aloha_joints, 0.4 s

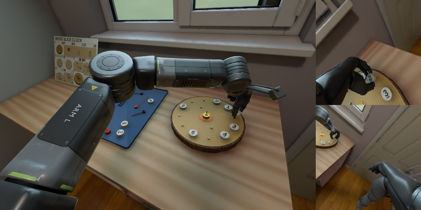R joints 169 81 -89 115 -72 115 -142, 300 -381 361, 1 0 -100, 100 0 1, 96, tips 15 -12 123, 21 106 124, 4 106 125, -13 107 122, -28 104 102. L joints 113 16 -104 77 74 -57 53, 648 -3 73, 0 1 -100, -96 30 0, 24, tips 16 -26 124, 24 -64 125, 6 -64 125, -10 -42 56, -22 -41 51. Torso joints 161. Base. Head 29 30. Camera 173 40 468, 64 42 -65, 47 -88 -10
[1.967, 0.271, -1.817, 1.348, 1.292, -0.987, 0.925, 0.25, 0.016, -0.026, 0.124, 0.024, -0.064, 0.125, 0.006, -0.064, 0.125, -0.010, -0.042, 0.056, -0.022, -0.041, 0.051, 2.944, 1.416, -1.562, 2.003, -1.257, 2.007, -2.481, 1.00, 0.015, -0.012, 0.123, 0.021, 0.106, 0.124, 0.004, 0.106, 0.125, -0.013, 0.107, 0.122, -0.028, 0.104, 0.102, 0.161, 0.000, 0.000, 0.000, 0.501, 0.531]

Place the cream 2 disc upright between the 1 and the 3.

[1.947, 0.258, -1.823, 1.341, 1.269, -0.980, 0.945, 0.09, 0.016, -0.039, 0.121, 0.023, -0.058, 0.123, 0.006, -0.058, 0.123, -0.011, -0.042, 0.057, -0.021, -0.041, 0.051, 2.945, 1.416, -1.562, 2.003, -1.256, 2.008, -2.481, 1.00, 0.015, -0.012, 0.123, 0.021, 0.106, 0.124, 0.004, 0.106, 0.125, -0.013, 0.107, 0.122, -0.028, 0.104, 0.102, 0.161, 0.000, 0.000, 0.000, 0.499, 0.531]
